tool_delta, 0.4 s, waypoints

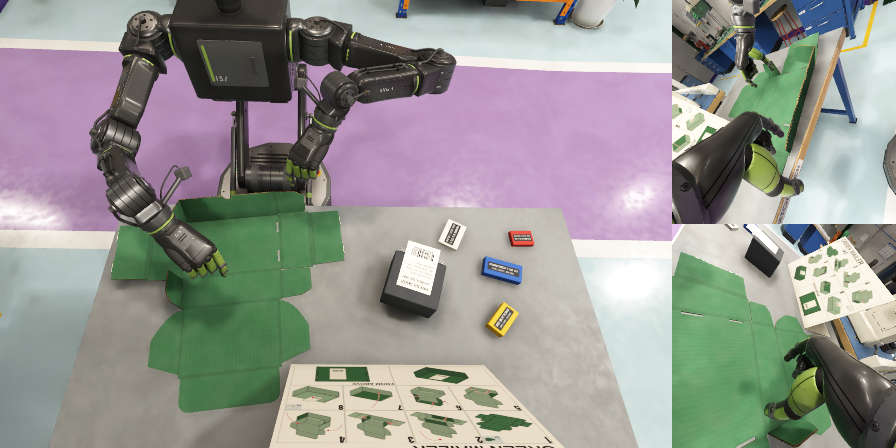R -274 777 307, -2 100 -7, 85 -2 -53, 49, tips 15 3 125, 15 91 126, 6 44 75, -10 40 66, -21 39 60. L -65 756 544, 0 100 0, 66 1 75, 49, tips 15 -3 124, 15 -90 126, 6 -43 74, -10 -40 66, -21 -40 59. Base. Camera 1657, 1 89 46, 100 -2 0

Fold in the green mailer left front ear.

R517498572500500495499t500500500i500500500m500500500r500500500l500500500 L516512564500500495500t501500500i500500499m500500500l500500500 B500500500
